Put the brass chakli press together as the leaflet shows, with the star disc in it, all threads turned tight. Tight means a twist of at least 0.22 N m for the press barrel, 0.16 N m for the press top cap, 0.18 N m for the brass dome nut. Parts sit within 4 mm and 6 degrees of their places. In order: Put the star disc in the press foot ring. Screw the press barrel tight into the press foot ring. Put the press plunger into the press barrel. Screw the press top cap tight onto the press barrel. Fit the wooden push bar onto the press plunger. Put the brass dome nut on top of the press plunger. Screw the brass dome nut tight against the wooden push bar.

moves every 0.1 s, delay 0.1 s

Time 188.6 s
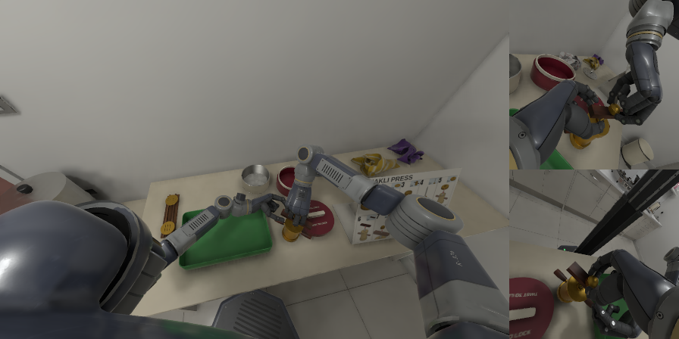C549 R540647321500600499472499404024t515527624i524565625m506566625r490541566l479539559e585585287 L529652327583530453451500413039t515480624i524426625m506426625r490460566l478461560e424628269 E520549

Rt504536485i498485494m499484493
R501499499500504500500t504535484i498484494m499483492r500500497l501500497
R500499498501521500500t503532486m499482492r500500497l501501498e515503491
R500499498501539500500t501523491i499488496m500485494l501501498
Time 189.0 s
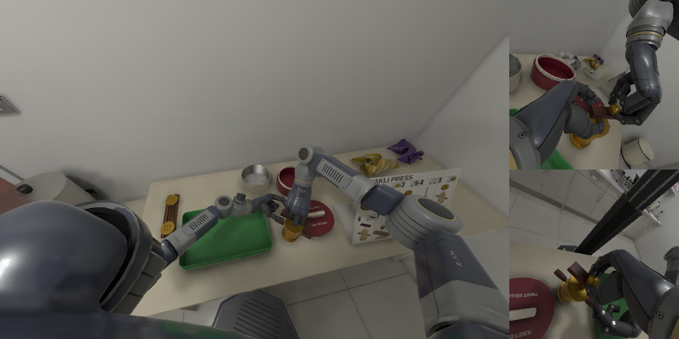C549 R540647321500600499470499405018t517532623i523564624m505566624r490540563l479539557e586585286 L529652327583530453451500413039t515480624i524426625m506426625r490460566l478461560e424628269 E520549

R501499498500547500500r500500497l500500498
R501500498500549500500t500520493i499491497m501487495l500500498e532516466
R501500498500549500500r500501497l500500498
R500500498500549500500t501522491i498491497m500485494l500501498e528517459
